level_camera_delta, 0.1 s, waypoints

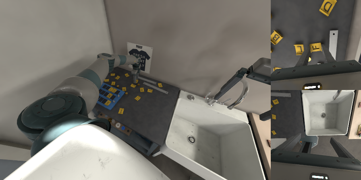R 390 293 181, 0 100 0, 78 0 -63, 128. L 6 689 757, 0 100 0, 39 0 92, 48. Base. Head 39 48. Camera 709, 0 75 66, 100 0 0

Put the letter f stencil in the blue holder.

R500500500500500500500 L494464499500510500497 B500500500 E499500
